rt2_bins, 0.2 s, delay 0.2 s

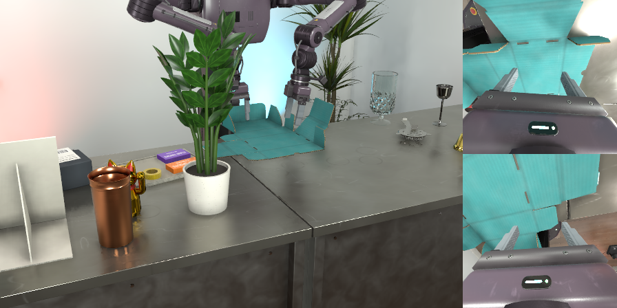R 366 -125 76, -1 7 -100, -14 -99 -7, 89. L 457 60 79, 0 -18 -98, 99 -14 2, 90. Base. Camera 1971 -788 603, -87 35 -36, 38 92 -1

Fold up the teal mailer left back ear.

0 129 128 108 128 128 129 48 128 128 108 128 128 128 46 128 128 128
